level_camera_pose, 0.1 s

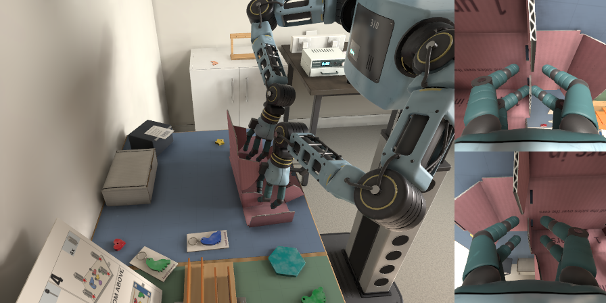R 70 634 858, -36 93 -5, 13 0 -99, 31, tips 18 -24 131, 19 23 131, -19 25 131, -19 -25 131. L 96 657 669, -25 97 -3, 13 0 -99, 34, tips 18 25 130, 19 -25 131, -19 -7 126, -19 7 126. Base. Camera 690, -1 59 81, 100 2 0
R517658465464593495513500401031t500500500i500500500m500500500r500500500 L524664417475597497513500401034t500500500i500500500m500500500r500500500 B500500500

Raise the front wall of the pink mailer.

R520652465474596496515500401034t500499500i500502500m500501500r500499500 L524666417471596495515500401034m500512494r500488494
